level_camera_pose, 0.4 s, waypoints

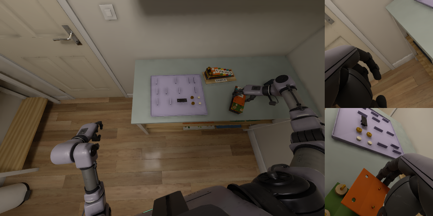R 552 692 342, -2 100 2, -89 -3 46, 70, tips 15 5 124, 24 90 125, 5 90 125, -12 43 56, -28 40 50. L -359 638 95, 0 100 0, 15 0 -99, 15, tips 15 -25 109, 23 -67 109, 5 -43 74, -11 -40 66, -27 -38 59. Base. Head -17 69. Camera 784, 0 93 36, 100 0 0
R638673336498600502411497546070t500500500i500500500m500500500r500500500l500500500 L410659274500600500515500401015t500500500i500500500m500500500r500500500l500500500 B500500500 E500500

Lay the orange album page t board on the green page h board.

R640673334498600501410498544055t501515500i500493500m500492500 Li501500500 E501500
